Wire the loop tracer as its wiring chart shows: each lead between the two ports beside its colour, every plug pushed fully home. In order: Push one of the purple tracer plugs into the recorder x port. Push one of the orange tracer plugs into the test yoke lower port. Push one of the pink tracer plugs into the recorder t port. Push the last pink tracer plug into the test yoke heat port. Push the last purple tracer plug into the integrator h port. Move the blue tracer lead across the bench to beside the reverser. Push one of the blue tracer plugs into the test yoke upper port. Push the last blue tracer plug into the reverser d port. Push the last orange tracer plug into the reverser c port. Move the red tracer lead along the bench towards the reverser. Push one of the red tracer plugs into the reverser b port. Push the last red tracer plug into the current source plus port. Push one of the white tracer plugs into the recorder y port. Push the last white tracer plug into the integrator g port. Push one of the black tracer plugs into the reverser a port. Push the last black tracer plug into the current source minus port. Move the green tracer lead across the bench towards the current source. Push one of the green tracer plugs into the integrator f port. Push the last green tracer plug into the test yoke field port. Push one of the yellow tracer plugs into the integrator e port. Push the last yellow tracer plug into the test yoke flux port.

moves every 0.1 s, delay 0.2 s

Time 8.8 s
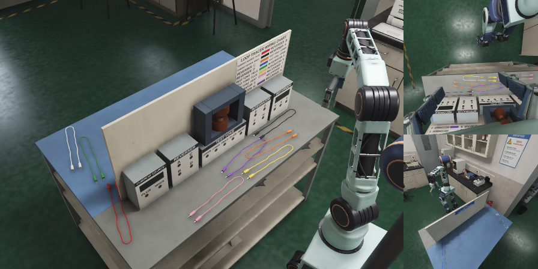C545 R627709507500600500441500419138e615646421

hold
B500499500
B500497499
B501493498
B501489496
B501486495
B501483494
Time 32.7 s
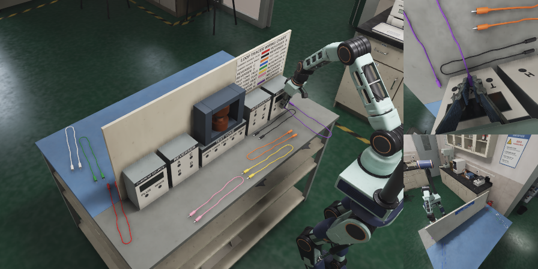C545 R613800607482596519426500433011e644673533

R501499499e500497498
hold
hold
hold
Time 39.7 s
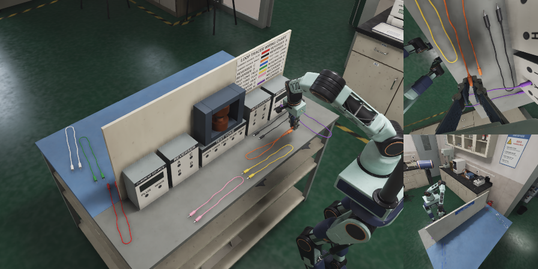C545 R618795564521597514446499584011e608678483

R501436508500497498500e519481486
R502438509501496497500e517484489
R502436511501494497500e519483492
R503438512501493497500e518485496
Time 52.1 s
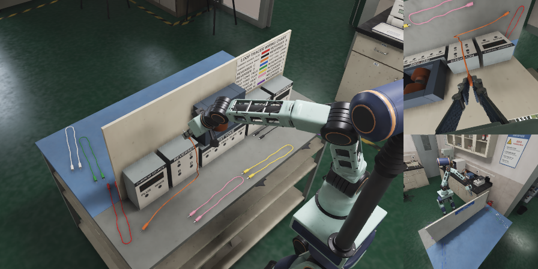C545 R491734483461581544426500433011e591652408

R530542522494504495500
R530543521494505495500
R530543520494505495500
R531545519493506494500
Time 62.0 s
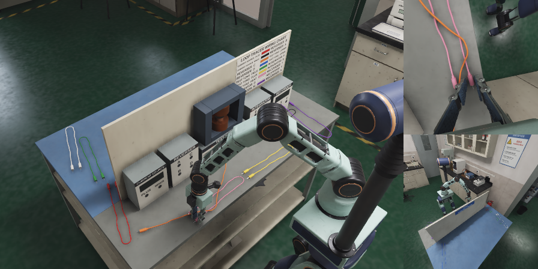C545 R497816443496600496570500429024e554678438

R503502503
R502503502
R502504501
R501504501
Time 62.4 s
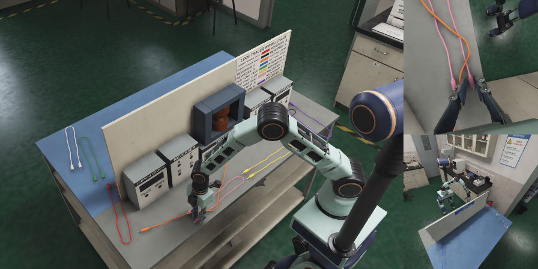C545 R498816444496600496570500429024e555677439

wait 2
R501504501500500500490
R501504501500500500490
R501504501500500500490
R501504501500500500480
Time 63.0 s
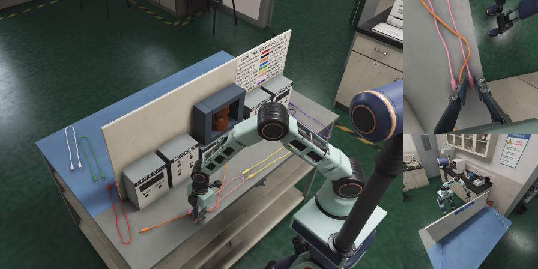C545 R498816444496600496570500429023e555678439

hold
hold
hold
hold
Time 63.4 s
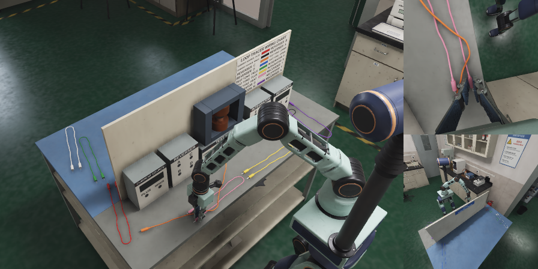C545 R499817444496600496570500429012e555678439

R500500500
R500495500
R500484500
R500470500
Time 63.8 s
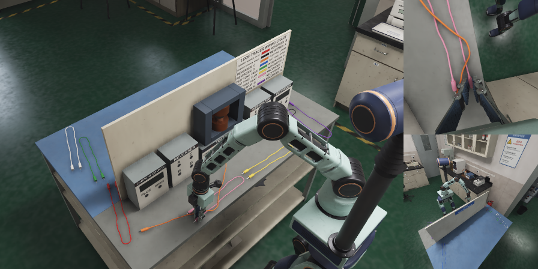C545 R499816444496600496570500429011e555677439

R499457500
R499447500500501499500e525473491
R499441501e527473491
R499438501499502500500e529475494
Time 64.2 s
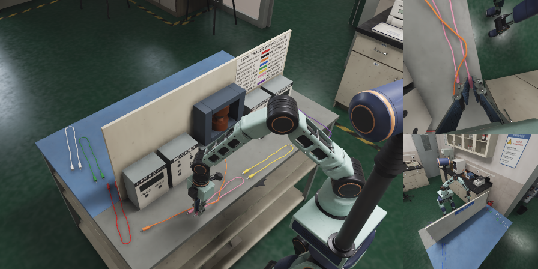C545 R499802445496600496570500428011e561670438

R498438503499503501500e529478497
R498439502499504501500
R497438503499506501500
R497437505498507501500
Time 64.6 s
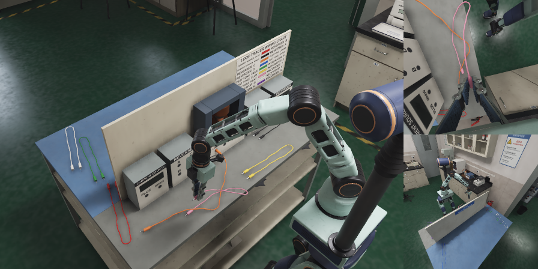C545 R498775445494600496567501426011e574659435

R497438506497507502500
R496438507497508503500
R497439507497510504500
R497438507496510505500
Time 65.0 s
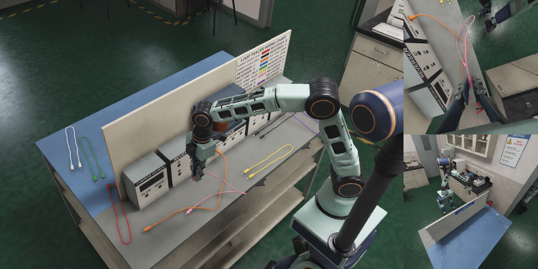C545 R497748447490599493559500419011e585653435

R497437507496511507500
R497437507496511508500
R498437506496511509500
R499439507496511509500
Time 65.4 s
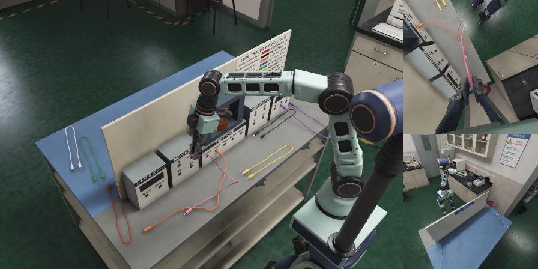C545 R496720450480597491545501411011e594649435

R499438507496512510500
R499439505496512510500
R500439504497512509500
R501437506498512509500
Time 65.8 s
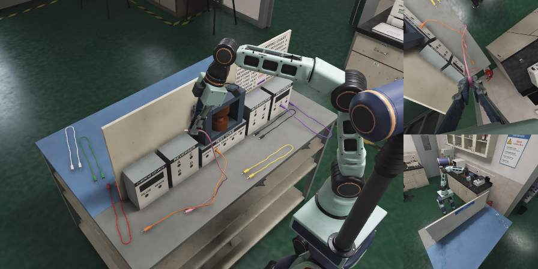C545 R496693453465593490529501404011e602646435

R503439507499512507500
R506443509499512505500
R509448511499512504500
R513458514500512502500
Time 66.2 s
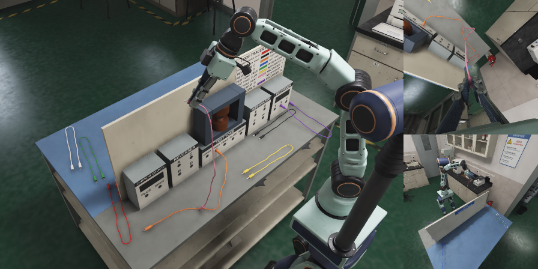C545 R497670455454588494514500401011e604646435

R519470518500512500500
R523483522500512498500
R529492528500512497500
R533497532500512497500
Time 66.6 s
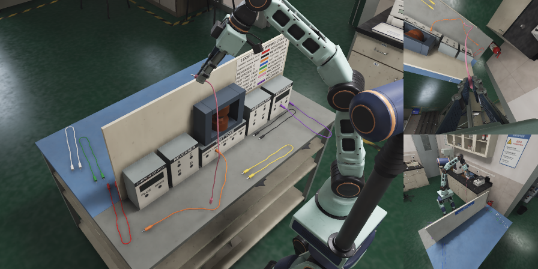C545 R504650462451587503493500400011e601647436

R536499537500511497500
R537500541500511497500
R537501547500511498500
R536500551500510500500
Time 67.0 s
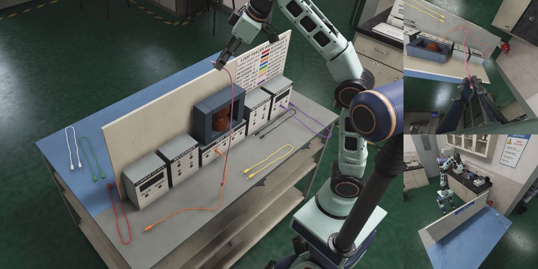C545 R519648477455589511476500403011e606645437

R534500555501509501500
R531500558501509502500
R527501559502509502500
R522501557502508503500
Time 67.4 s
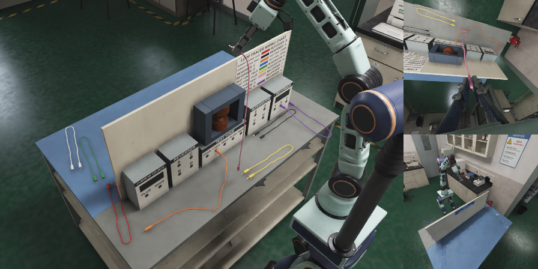C545 R534648500457588517462500408011e611645440

R519500553503507504500
R516500549503507504500e493505515
R514500543504506505500e496504512
R510500535504505505500e501502507
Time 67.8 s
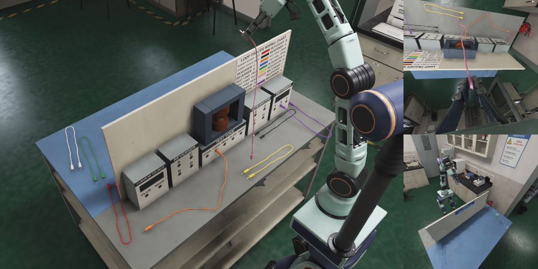C545 R544649524455586525452500412011e608647448

R509500527504505505500
R507500520504504505500
R505500514503503504500
R503500508503503504500
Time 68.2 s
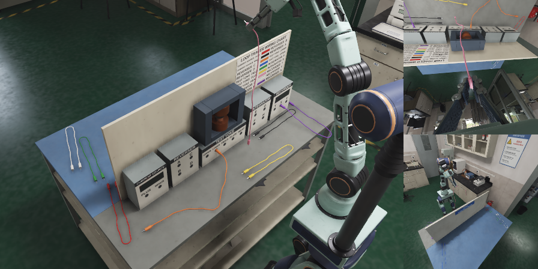C545 R548649537451581531446500416011e608648452

R502500504502502503500
R501500500502501502500
R500500500
hold
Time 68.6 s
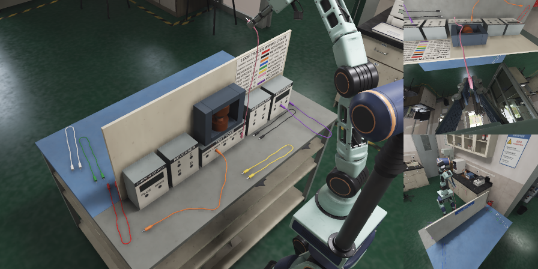C545 R550649541447577537443500418011e611646449

hold
hold
hold
hold
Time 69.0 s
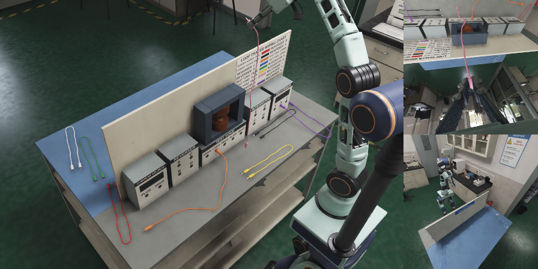C545 R549649541447576537443500418011e612646447

hold
hold
hold
hold
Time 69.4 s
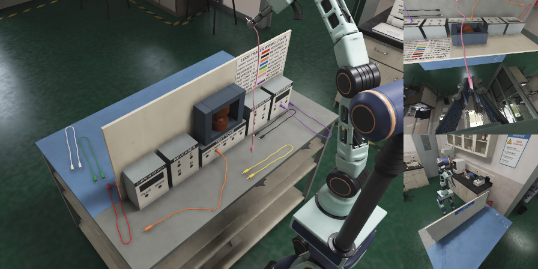C545 R549649541447576537443500418011e612646447

hold
hold
hold
hold
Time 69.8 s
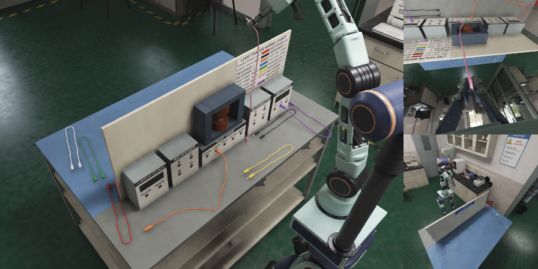C545 R549649541447576537443500418011e612646448

hold
hold
hold
hold
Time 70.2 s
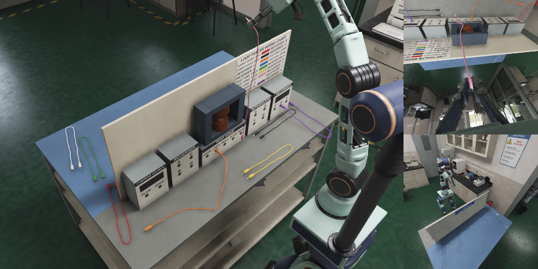C545 R549649541447576537443500418011e612646448

hold
hold
hold
hold
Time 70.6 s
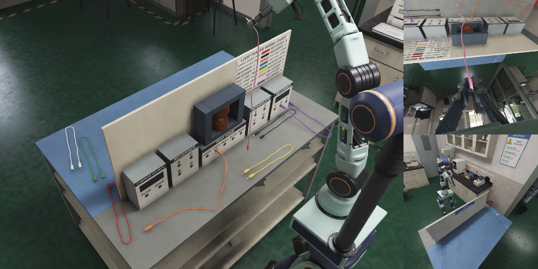C545 R549649541447576537443500418011e612646448

hold
hold
hold
hold
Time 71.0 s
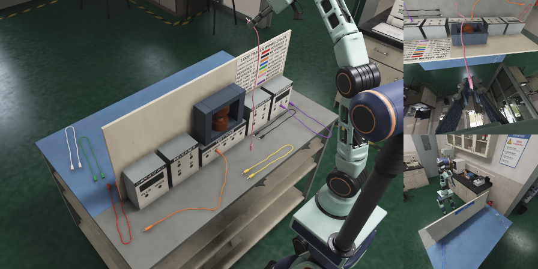C545 R549649541447576537443500418011e612646448

hold
R503511499498501497500
R505522497496502494500
R508533494493503491500
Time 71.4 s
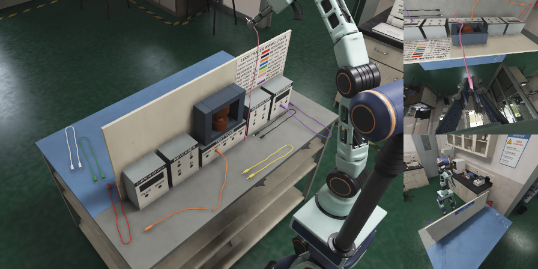C545 R550650541448577537442500418011e612646448

R513538492491504488500
R517542492489505486500
R521545491488505485500
R524546491488505486500
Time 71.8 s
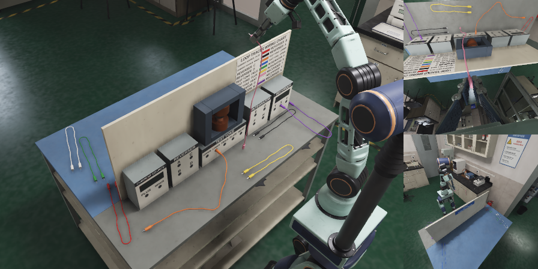C545 R554665539461587530438500421011e612646446

R527545492489505487500
R530545494490505489500
R531545497491505491500
R532546501493505493500
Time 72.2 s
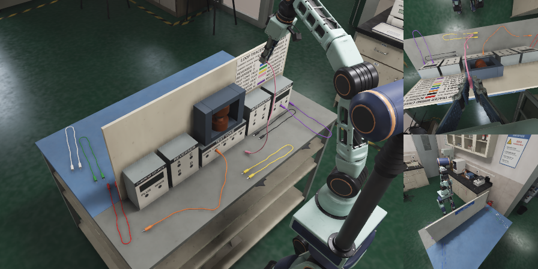C545 R564682535480596518433500426011e610646447

R533545505495505494500
R533543508497505496500
R534543511499504498500
R533543515500503499500
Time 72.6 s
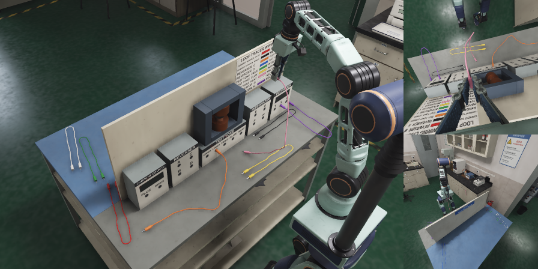C545 R579705536492599508427500432011e611646447

R532543518501503500500
R530544520501503500500
R529543522501503500500
R526544524501503500500
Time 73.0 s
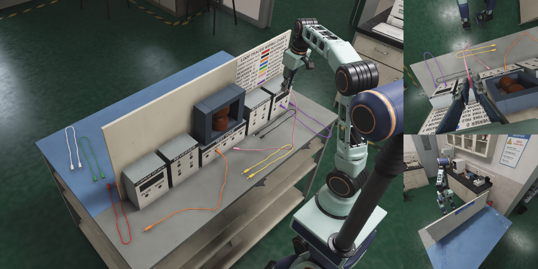C545 R593724543493599508424500435011e612646450

R523545525501503500500e488511527
R521545526501504500500e487514530
R519546528501505500500e488518534
R516547529501505500500
